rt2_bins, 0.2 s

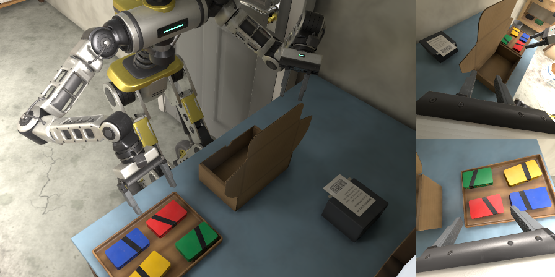R 487 -336 80, 56 7 -82, 13 -99 0, 107. L 523 110 217, 40 -65 -65, -85 -53 0, 40. Base. Camera 979 -585 889, -51 44 -74, 63 77 2

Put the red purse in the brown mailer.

0 140 131 110 128 128 128 7 128 128 128 128 128 128 162 128 128 128
